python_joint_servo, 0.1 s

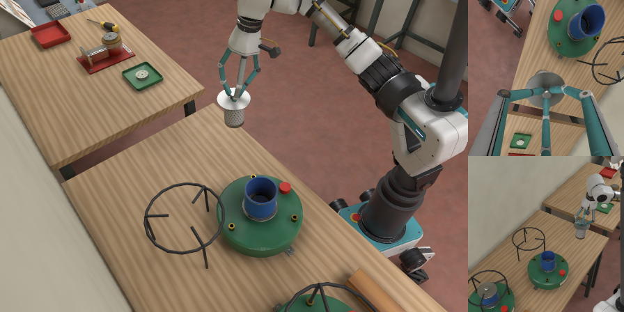R joints 151 52 -95 113 118 -103 51, 565 -234 287, 17 0 -98, 97 19 17, 15, tips 0 -12 199, 12 7 199, -13 8 200. Torso joints 156. Base. Camera 802 475 938, -20 -60 -78, -95 32 -1
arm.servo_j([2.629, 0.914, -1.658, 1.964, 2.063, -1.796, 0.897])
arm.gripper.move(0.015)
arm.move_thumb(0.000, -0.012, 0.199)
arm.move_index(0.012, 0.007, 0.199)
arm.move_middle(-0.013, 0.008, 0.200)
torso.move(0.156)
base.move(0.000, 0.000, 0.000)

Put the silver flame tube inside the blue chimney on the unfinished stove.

arm.servo_j([2.621, 0.789, -1.610, 1.912, 2.113, -1.763, 0.849])
arm.gripper.move(0.000)
arm.move_thumb(0.000, -0.002, 0.196)
arm.move_index(-0.001, 0.000, 0.194)
arm.move_middle(0.001, -0.001, 0.194)
